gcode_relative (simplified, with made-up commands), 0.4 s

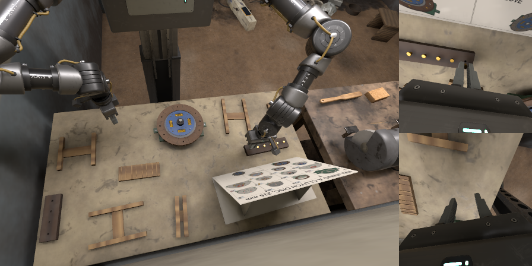R 300 -251 112, 0 0 -100, -94 -34 0, 43. L 518 320 58, 0 0 -100, -4 -100 0, 9. Base. Camera 803 -69 878, -42 18 -89, 22 97 9

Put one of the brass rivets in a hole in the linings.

T2 G91 G1 X-27.6 Y-46.9 Z54.8 A0.0 B0.0 C0.0 S0.0
